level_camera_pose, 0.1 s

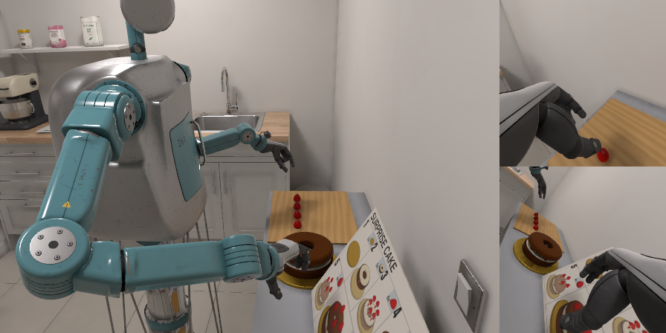R 64 529 683, 22 94 26, 61 -34 71, 68, tips 15 5 124, 21 89 125, 4 89 125. L 133 566 1428, 50 80 -33, -55 0 -83, 26, tips 15 -18 125, 16 -76 125, 6 -44 74. Base. Camera 716, -1 37 93, 100 4 0
R516632421522594526561466571068t500500500i500500500m500500500 L533642607550580467445500417026t500500500i500500500m500500500 B500500500

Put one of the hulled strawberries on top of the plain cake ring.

R516632421522594525561466571069 L533646607550580467445500417026
